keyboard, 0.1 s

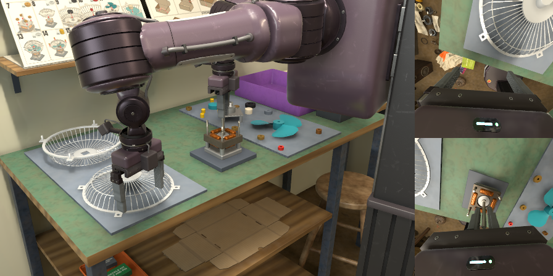R 43 438 1172, 0 100 0, 46 0 89, 16. L -155 496 808, 0 100 0, 58 0 81, 110. Base. Camera 589, 0 41 91, 100 1 0

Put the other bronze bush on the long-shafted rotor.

R> r2 w1 z7 L> a3 r2 s2
